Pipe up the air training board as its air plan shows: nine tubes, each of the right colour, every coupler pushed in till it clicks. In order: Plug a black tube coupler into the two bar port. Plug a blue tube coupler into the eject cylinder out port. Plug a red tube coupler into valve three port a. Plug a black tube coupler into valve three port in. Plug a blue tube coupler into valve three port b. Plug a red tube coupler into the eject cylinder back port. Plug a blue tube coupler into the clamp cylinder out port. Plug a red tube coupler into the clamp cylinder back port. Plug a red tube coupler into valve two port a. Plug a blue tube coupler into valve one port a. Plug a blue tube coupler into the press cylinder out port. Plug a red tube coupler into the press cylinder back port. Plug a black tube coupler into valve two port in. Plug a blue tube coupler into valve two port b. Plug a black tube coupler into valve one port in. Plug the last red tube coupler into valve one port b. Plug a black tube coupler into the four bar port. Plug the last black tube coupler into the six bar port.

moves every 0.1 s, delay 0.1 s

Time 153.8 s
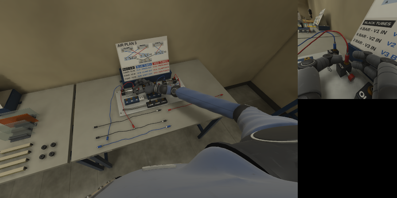C553 R469691425407518532532498595024t500476659i515523660m485522660e627642327 E484553

R545485483e539477484
R551481481e544470482
R546472482499499500500
R528455485499499498500
R510444488499498493500
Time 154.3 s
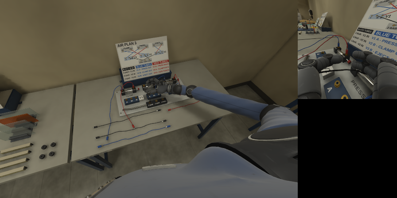C553 R493680417407519532532498595024t500476659i515523660m485522660e648628318 E484553

R499443489499497486500
R494448489500496481500
R493456488504494479500
R494465486508491478500
R494471486510489478500
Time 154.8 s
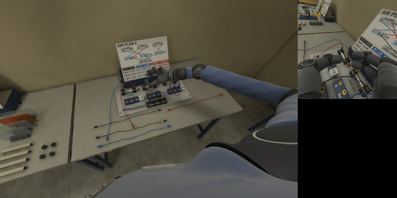C553 R493654411415545527523486596024t500476659i515523660m485522660e657608325 E484553

R493475485511486478500
R492478484512483477500
R491479483513481477500
R490482482513479477500
R489484480513476477500
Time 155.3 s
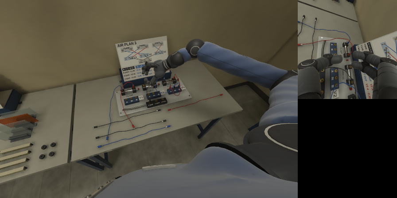C553 R490643402431570519485461591024t500476659i515523660m485522660e649597341 E484553

R489486479513473477500
R489488479513470477500
R489491479511469478500
R489493479509469480500e455477538
R490494482507472484500e465468531
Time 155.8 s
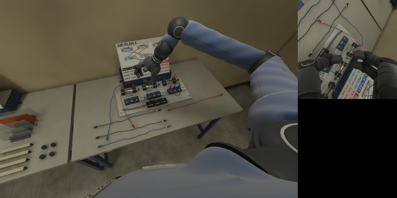C553 R486638391455589508429459557024t500476659i515523660m485522660e629588363 E484553

R492495485506475487500e472459526
R492496485505476488500e475456523
R492497483504473488500e472453522
R491498481503469487500e466450522
R491500481503466487500e465454519
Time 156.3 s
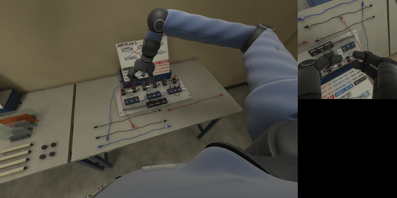C553 R483637382475597501404475509024t500476659i515523660m485522660e613566377 E484553

R490500481502464488500
R491502481501464490500
R491503480500463491500e465463512
R492503481499464493500e463448507
R492504482498465494500e463441504
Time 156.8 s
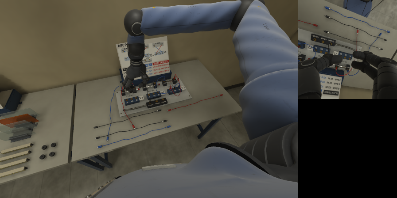C553 R480640372495600494418493443024t500476659i515523660m485522660e592545386 E484553

R492506481497464495500e460438500
R492506482496463496500e457443497
R493509483495462497500e464470499
R493509484495463499500e473491501
R494512484495463501500
